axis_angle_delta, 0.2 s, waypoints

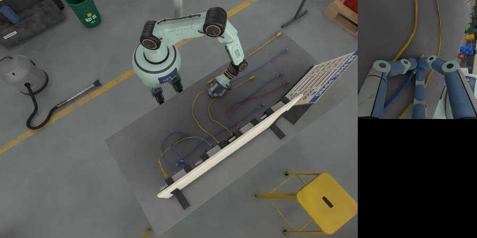R 364 154 863, 5 -82 -57, -84 -34 41, 8, tips 0 -9 142, 9 5 143, -9 13 145. Base. Camera 844 -285 2083, -35 13 -93, 54 84 -8

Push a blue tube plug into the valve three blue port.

position: -0.1 -0.1 -0.3; rotation: 0.19 0.95 -0.25 0.3; gripper: 0.0; thumb: 0.0 -0.1 0.2; index: -0.3 -0.2 -0.2; middle: 0.4 -0.9 -0.4
base: 0.0 0.0 0.0
